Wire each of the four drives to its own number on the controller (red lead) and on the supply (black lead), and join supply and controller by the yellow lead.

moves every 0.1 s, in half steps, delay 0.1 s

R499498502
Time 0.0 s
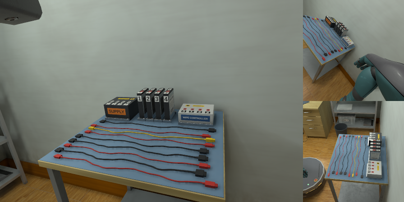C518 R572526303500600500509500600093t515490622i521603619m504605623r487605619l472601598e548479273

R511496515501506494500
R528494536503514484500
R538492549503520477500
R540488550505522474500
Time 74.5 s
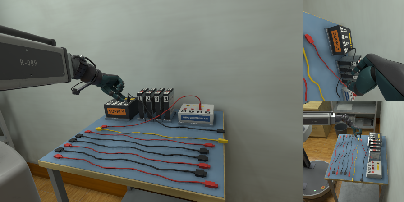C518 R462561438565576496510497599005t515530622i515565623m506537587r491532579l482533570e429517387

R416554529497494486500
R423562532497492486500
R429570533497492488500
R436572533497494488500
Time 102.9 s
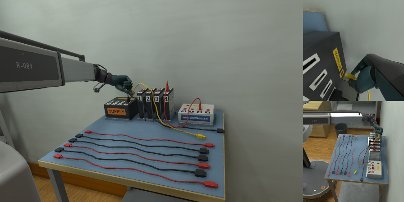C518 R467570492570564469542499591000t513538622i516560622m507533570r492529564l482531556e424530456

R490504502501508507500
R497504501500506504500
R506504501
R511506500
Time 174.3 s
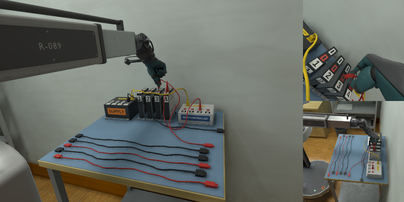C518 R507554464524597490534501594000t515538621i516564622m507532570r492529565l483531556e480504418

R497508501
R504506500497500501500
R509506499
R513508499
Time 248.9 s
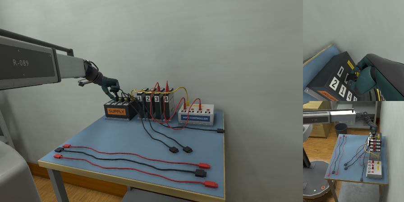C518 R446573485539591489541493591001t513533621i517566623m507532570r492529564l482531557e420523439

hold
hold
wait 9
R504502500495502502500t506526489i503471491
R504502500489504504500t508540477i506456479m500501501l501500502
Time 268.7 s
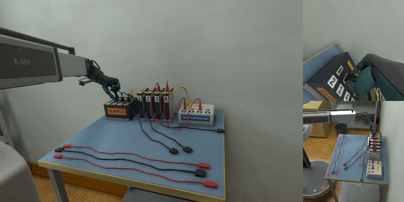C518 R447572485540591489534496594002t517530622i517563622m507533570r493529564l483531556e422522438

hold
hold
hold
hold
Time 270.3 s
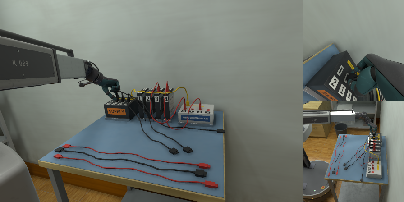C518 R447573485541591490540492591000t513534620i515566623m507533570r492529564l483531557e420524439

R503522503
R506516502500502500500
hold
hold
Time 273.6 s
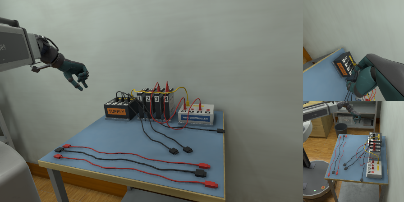C518 R419546443544589494523496597008t515528622i515567622m506536587r491531578l482533570e403499397

R447552416493486475500
R449562422494486473500
R452570429494486473500
R459584448494486473500
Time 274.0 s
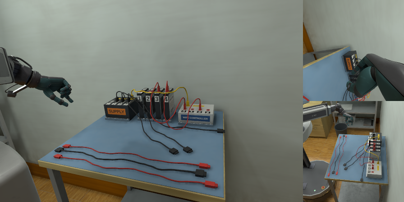C518 R408558425562578496511496599008t515528622i515567622m506536587r491531579l482533570e389512378

R468598467493486475500
R481604490494488478500
R491600507494490482500
R494580513497492488500
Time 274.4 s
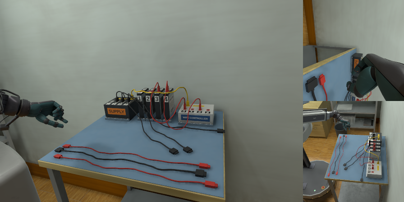C518 R402578419576565501500498600008t515528622i515567622m506536587r491531579l482533570e379532370

R498556510497496492500
R502528505497498497500
hold
hold
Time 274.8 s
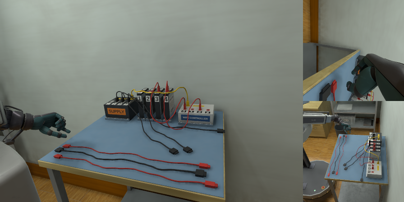C518 R402589421580560502497500600008t515528622i515567622m506536587r491531579l482533570e377545372

hold
R502500501
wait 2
R501500503
hold
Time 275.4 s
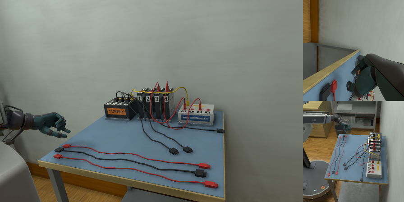C518 R402589421580560502497500600008t515528622i515567622m506536587r491531579l482533570e377545372

hold
hold
B496500500
B485500500
B475500500
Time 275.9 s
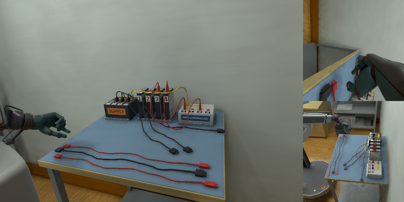C518 R401589420580560502497501600008t515528622i515567622m506536587r491531579l482533570e377545372

B474500500
B483500500
hold
hold
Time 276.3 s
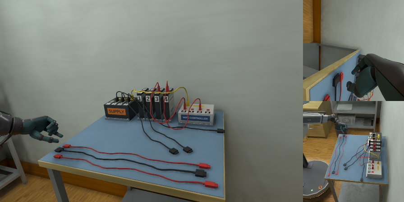C518 R398588410580560502497500600008t515528622i515567622m506536587r491531579l482533570e373545363

hold
hold
hold
hold
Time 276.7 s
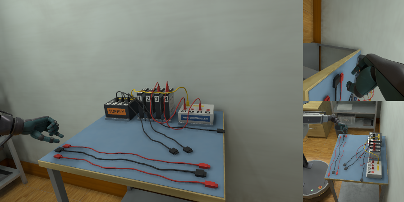C518 R398589411580560502497500600008t515528622i515567622m506536587r491531579l482533570e373545363

hold
R514506502500508500500t501501500i500503501
R528512501500518500500t500501500i500500501
R532514501500522500500i500499500
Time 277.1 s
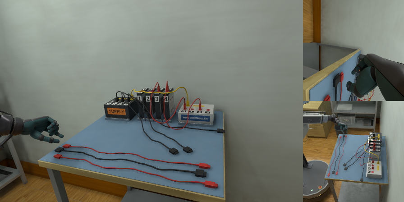C518 R399589411580560500499500600009t515528622i515568623m506536587r491531579l482533570e374545364

R532514501500522500500t501508498i501493499m500499499r500500498l501500500
R532514501500522500500t500501500i500499500m500500499r500500499
R532514501500520500500t500499500m499500500
R530520502500518500500m500500501l500500501
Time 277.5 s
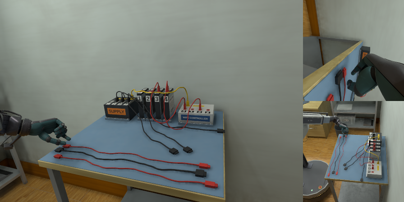C518 R407593411578560485518500598003t515532621i515565623m506536586r492531578l482532570e376549371

R523524501500516500500
R503520503500510500500
R484514506
R476510509
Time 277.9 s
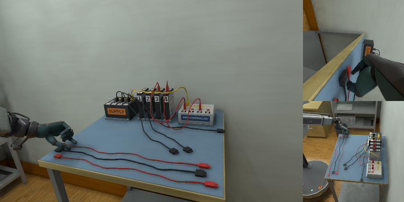C518 R409597411577560478528500596007t515529622i515567623m506536587r492531578l482532570e375553374

R477506508
R487504505
Ri500499500
Rt503500501
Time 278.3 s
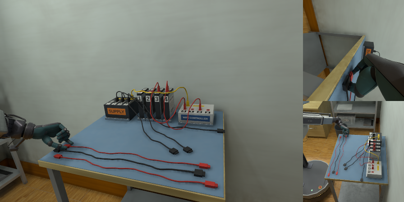C518 R405598412577560478528500596007t513529622i515567623m506536587r492531578l482532570e372554376

hold
Rt503502501i500497500
R502504501500500504500t503505500i501494499
R502504501501500507500t503506500
R503504499501500507500t503507499i501495499
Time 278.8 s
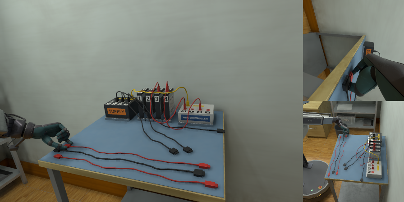C518 R405598412576561478528500596006t512530623i515566623m506536587r492531578l482532570e372554376

R504504500501500507500t502507500i500497500
R504504500501500507500i500498500
R504504500501500509500t503505499i500503500
R504498500502498512500t503506499
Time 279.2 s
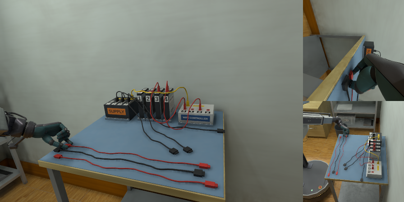C518 R405598412573565479528500596001t512535623i515566623m506536587r492531578l482532570e373552375

R504494500504498517500t503506499
R506490501508500527500i500503501
R506490501509500534500t502505500i500504501m500500499
R509492499510500537500
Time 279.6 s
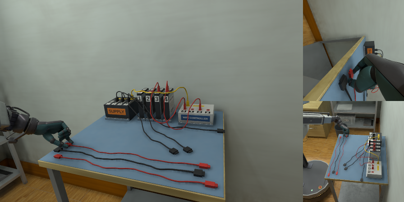C518 R405597412562577482527500596000t515539622i515570623m506536588r492531578l482532570e378547373

R510494498510500537500t500505500
R509494499510500537500t500504498i500492499
R507496499510500537500t501509496i501486498m500498496r500499497l501500498
R507498499510500537500t500504499i500494499m500499499r499500500l501500500
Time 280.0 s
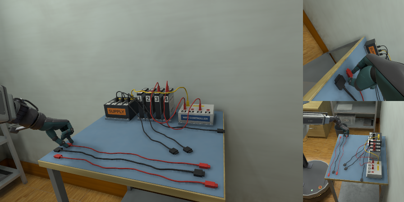C518 R406596412535593490527501596000t515540622i515567623m506537587r492531578l482532570e392538367

R510498502510500537500t500504498i500499500
R515500515510500537500t501509496i501495499m500499498r500500498l501500499
R522500531510500537500t502514494i502490498m500498496r501499496l501499496
R523500534510500537500i501489498m500498496l502499496
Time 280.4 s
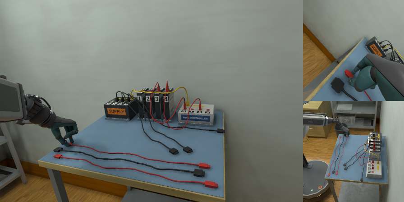C518 R407596414510599496527501596000t515541622i515567623m506537586r491531577l482532569e401536365

R520500530513500536500t501508497i501494499m500498496r500499496l502499496
R518504523513500536500t500506498m500498496r500499496l501499496
R518506519510500537500t500505498i500499500m500498496r500499496
R513506514510500537500t500506498i500498500m500498496r500499496l500500498
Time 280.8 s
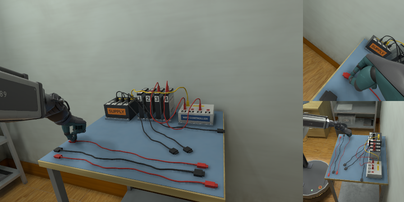C518 R410596420483598505527500596000t517545620i516560622m506536583r492530572l483530563e415537367

R511506509510500537500t500507497i500497499m501499496r500499496l501500498
R509508504510500537500t500508497i501496499m501499496r500499496l501500498
R508508501510500537500m501499496r500499496l501500497
R507510499508500536500m500499496r500500496
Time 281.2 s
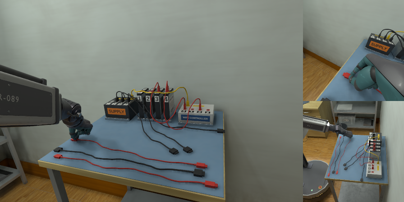C518 R411596422456589513527500596000t517546620i516559622m507536580r492528569l483530560e426541366

R505510498508498536500m500499496
R503512497510498537500m500499496r500500497l500501499
R503512499509498534500m500499496r500500497l500501499
R500510500506498522500
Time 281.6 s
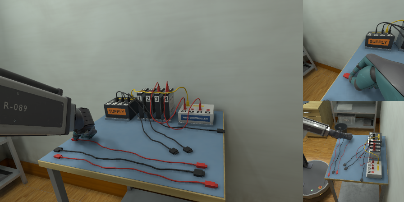C518 R412596422432571519527500596000t518547620i517560622m506535576r492528565l483531557e437551364

Rm500499496
hold
hold
R497506501t498504498i500497499r499501499l500500502
Rt498493500i499502500m500500503r499501505l500501504
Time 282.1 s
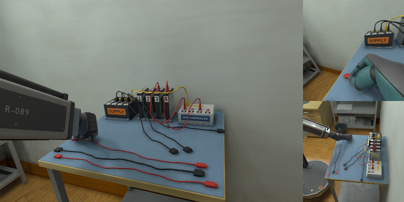C518 R412596422430568520527500596000t518547620i517560622m506534573r492528565l483531557e439552364

Rt497482502i498509501m500501508r499503508l500501510
Rt497478502i498511501m500499510r500502510l500500509
Rt498481502i498513502m500502510r500501507l500500506
Rt499491500i498513501m500501505r500501505
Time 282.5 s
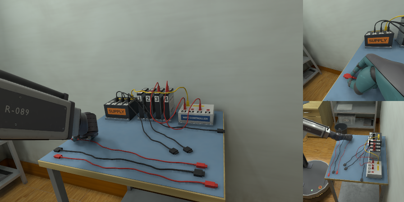C518 R412596422430568520527500596005t515529622i516564622m506534582r492531574l482531565e439552364

Ri498510500m500501503l500501505
Rm500501502
Ri500498500
R500500500500500500500i500496500
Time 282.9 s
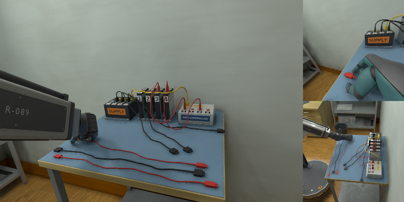C518 R412597422430568520527500596017t515524621i514575623m506536586r491532578l482532569e438553364

Rt500501501
Ri500498500
hold
hold
R500490500
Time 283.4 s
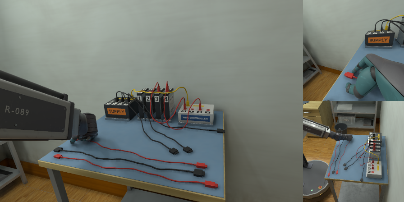C518 R411597422430568520527500596014t515524622i515571623m506536587r491532579l482532570e438553364

R500468500498500499500
R499462502498500490500
R494474504494500478500
R493488506491500470500
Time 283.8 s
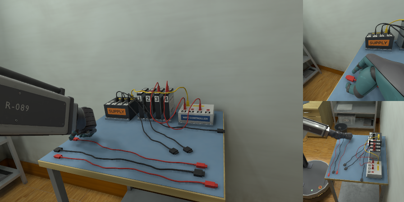C518 R411592422432571519527500596014t515524622i515571623m506536587r491532579l482532570e437547363

R492494509491500466500
R492494509489500465500
R491494507489500465500
R492496503489500465500
